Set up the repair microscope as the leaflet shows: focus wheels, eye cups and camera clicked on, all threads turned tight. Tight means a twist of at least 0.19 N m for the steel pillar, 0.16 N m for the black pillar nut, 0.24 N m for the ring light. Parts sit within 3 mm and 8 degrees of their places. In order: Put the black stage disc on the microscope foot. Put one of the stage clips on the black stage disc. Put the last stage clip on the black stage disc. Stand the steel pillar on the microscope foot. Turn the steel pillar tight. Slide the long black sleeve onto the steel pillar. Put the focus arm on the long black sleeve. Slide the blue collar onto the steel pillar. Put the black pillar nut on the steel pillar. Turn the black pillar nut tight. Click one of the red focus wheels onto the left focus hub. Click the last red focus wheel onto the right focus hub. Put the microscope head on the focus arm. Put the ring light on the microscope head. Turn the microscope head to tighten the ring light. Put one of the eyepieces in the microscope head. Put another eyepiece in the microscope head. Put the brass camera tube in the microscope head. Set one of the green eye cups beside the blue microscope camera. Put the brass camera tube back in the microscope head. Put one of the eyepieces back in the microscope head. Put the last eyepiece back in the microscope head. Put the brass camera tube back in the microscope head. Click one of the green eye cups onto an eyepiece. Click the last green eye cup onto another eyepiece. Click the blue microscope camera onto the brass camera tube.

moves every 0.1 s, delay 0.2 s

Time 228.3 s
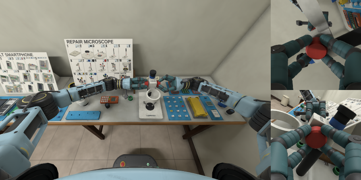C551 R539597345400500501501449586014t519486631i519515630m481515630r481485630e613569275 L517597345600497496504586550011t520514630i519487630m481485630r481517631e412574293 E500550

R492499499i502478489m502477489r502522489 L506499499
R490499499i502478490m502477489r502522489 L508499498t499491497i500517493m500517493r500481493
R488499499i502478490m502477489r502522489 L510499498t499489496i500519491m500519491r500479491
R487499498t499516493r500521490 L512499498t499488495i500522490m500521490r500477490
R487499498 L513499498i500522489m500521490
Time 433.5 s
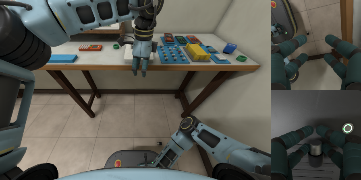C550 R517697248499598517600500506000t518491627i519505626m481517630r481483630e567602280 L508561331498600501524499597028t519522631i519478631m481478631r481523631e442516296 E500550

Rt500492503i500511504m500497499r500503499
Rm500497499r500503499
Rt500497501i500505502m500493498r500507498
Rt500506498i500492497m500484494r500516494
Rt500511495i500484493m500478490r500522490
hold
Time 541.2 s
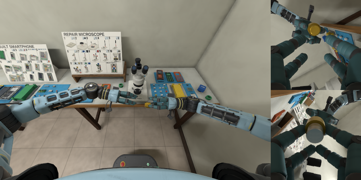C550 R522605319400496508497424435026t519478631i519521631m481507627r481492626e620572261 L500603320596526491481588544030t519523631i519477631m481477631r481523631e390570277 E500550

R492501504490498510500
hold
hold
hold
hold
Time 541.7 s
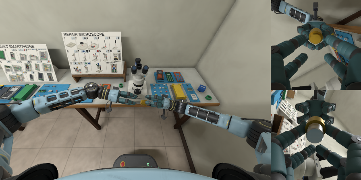C550 R518605322404474509520412456026t519478631i519521631m481507627r481492626e613582266 L500602320596526491481588544030t519523631i519477631m481477631r481523631e390570277 E500550

hold
L504500499
L508501498500500501500
L516503497500500502500
L522504497
L526505497
L524506497
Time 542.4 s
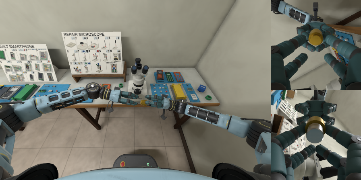C550 R518605322404474509520412456026t519478631i519521631m481507627r481492626e613582266 L502603320596527490480587544030t519523631i519477631m481477631r481523631e391570278 E500550

L518505497
L512503498500500501500
hold
L502500499
hold
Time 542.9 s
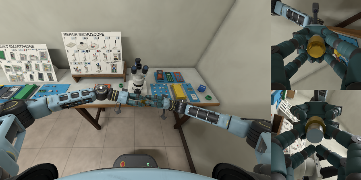C550 R518605322404474509520412456026t519478631i519521631m481507627r481492626e613582266 L512605319596528490479587544030t519523631i519477631m481477631r481523631e397572283 E500550

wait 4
L499500499
Ri500485495
hold
L499499499
hold
hold
Rt500512496 Lt500495500i500505500m500505500r500495500
hold
Lt500495500i500505500m500505500r500495500
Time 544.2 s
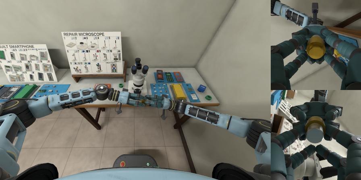C550 R518605322404474509520412456026t519478631i519521631m481507627r481492626e613582266 L512606319595528490479587544030t519523631i519477631m481477631r481523631e397572284 E500550

Lt500495500i500505500m500505500r500495500
Lt500495500i500505500m500505500r500495500
Lt500495500i500505500m500505500r500495500
Lt500499500i500505500m500505500r500495500
Lt500501500i500499500m500505500r500495500
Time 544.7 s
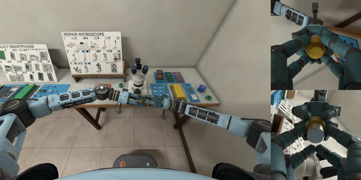C550 R518605322404474509520412456026t519479631i519521631m481507627r481492626e613582266 L512606319595528490479587544014t519515631i519484631m481485631r481515631e397572284 E500550

Lm500501500r500495500
Lt500497499i500504499m500503499r500498499
Lt500493498i500511497m500507497r500494497
Lt500492497i500512496m500509496r500493496
hold
Lr500493497
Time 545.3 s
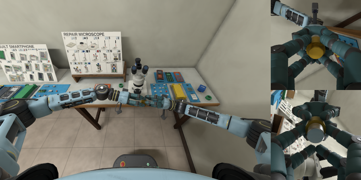C550 R518605322404474509520412456026t519479631i519521631m481507627r481492626e613582266 L512606319595528490479587544011t519513631i519486631m481489631r481511631e397572284 E500550

Li500510496m500507497
hold
Lm500508497r500493497
Li500511496
Lr500492497
Lt500494498i500511495
hold
Lt499493498i500512495
Rt500505499i500492498m500499500 Lr500491496
Rt500499500i500499500m500501500r500501500 Lt499493497m500508496
Rt500498500i500502500m500502500r500498500
Rt500496500i500504500m500504501r500495501 Li500513495m500509496
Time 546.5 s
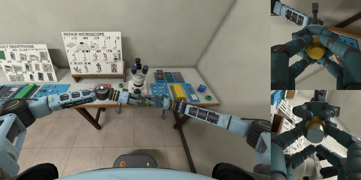C550 R518605322404474509520412456027t519478631i519522631m481507627r481492626e613582266 L512606319595528490479587544008t519512631i519488631m481491630r481509630e397572284 E500550

Rt500492500i500509500m500515502r500485502
Rt500492500i500507500m500517503r500483503
Rt500497500m500516503r500485503
Rm500510502r500490502
R502500499m500506501
R505501499m500504501r500497501
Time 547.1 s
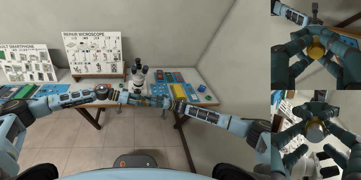C550 R518605322404474509520412456044t519469631i519530631m481523630r481477629e613582266 L512606319595528490478587544008t519512630i519488631m481491630r481509630e397572284 E500550

R510502498r500498501
R515504498
R520505497
R522505497
R520505497
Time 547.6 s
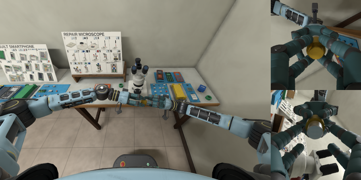C550 R521606322404474509520412456044t519470631i519530631m481529631r481470631e614581265 L512606319595528490479587544008t519512630i519488631m481491630r481509630e397572284 E500550

R515504498
R509502498
hold
hold
hold
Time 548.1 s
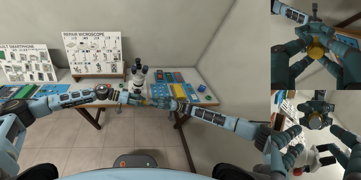C550 R529608321404474509520412456044t519470631i519530631m481530631r481470631e616580263 L512606319595528490478587544008t519512630i519488631m481491630r481509630e397572284 E500550

R500487499 L489494500501500505500
R500475499 L476488501501500511500
R500466499 L460480502502500523500
R499467499e506491497 L450474503503501533500e483431495
R499477499e506488499 L445471504504501541500i501513494m501508497
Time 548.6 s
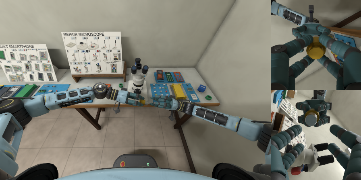C551 R529605321404474509520412456044t519470631i519530631m481530631r481470631e617578262 L509604319594534490474586545008t519512630i519488631m481491630r481509630e395568283 E500550

R500488499 L446472505504500545500
L447473506505499547500
R500499499 L448474506505499548500
L446473506505500547500
L445472506504500544500
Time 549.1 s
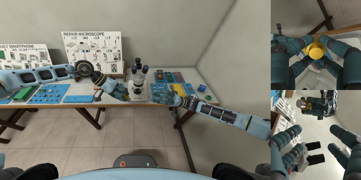C550 R529596321404474509520412456044t519470631i519530631m481530631r481470631e620573261 L486594321560580493432555549008t519512630i519488631m481491630r481509630e391539281 E500550

L451475505503500535500
L461480503502499525500
L476489501501500515500
hold
L496498499e503495501
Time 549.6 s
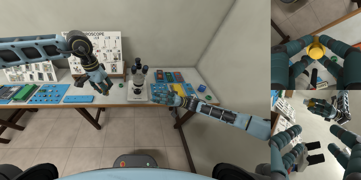C550 R529596321404474509520412456044t519470631i519530631m481530631r481470631e620573261 L462584324506600500414506551008t519512630i519488631m481491630r481509630e396525280 E500550

L499499499
hold
hold
B501500500
B508500501
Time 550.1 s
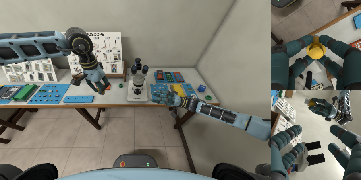C550 R529596321404474509520412456044t519470631i519530631m481530631r481470631e620573261 L460583324500600500414500551008t519512630i519488631m481491630r481509630e397523280 E500550

B521500501
B532500502
B535500502
B529501502
B517501501
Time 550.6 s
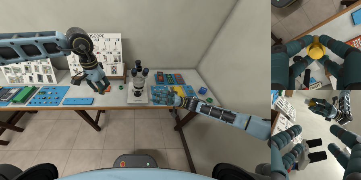C550 R529596322404474509520413456044t519470631i519530631m481530631r481470631e620573263 L460583325500600501414500551008t519512630i519488631m481491630r481509630e397523282 E500550

hold
hold
hold
hold
hold
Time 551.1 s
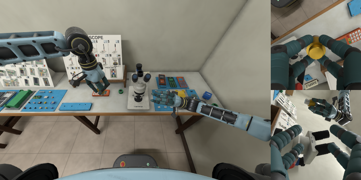C550 R529596320404474509520413456044t519470631i519530631m481530631r481470631e620573260 L460583324500600500414500551008t519512630i519488631m481491630r481509630e397523280 E500550

hold
hold
Lt499492497i501514494m501507497r501491497
hold
hold
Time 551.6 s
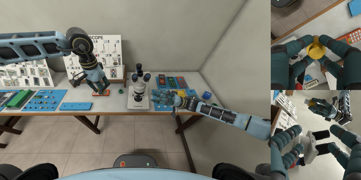C551 R529596321404474509520412456044t519470631i519530631m481530631r481470631e620573260 L460583324500600500414500551008t519512630i519488631m481491630r481509630e397523280 E500550

L500499501
L505496507500502500500
L511492516500505500500
L520486531501510500500
L528481543501516500500
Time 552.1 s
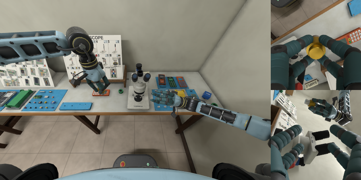C550 R529596321404474509520412456044t519470631i519530631m481530631r481470631e620573261 L460583325500600500414500551008t519512630i519488631m481491630r481509630e398523281 E500550

L537477550501521500500i501514494m501508497r501491496
L542474550502526500500
L549471544502528500500
L554468536502530500500
L559466522502530500500
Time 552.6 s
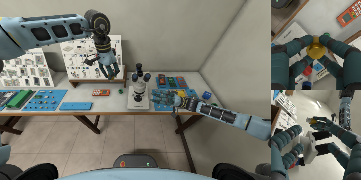C551 R529596321404474509520412456044t519470631i519530631m481530631r481470631e620573261 L473574343499600500430500571008t519512630i519488631m481491630r481509630e416521292 E500550

L562467509503529500500
L561475494503525500500
L556487485502521500500
L539503485501515500500
L520515490501510499500
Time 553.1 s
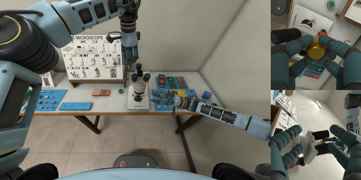C551 R529596321404474509520412456044t519470631i519530631m481530631r481470631e620573260 L498561352499600502466498594008t519512630i519488631m481491630r481509630e445520298 E500550

L506516496
hold
hold
L500499498500500500500
hold
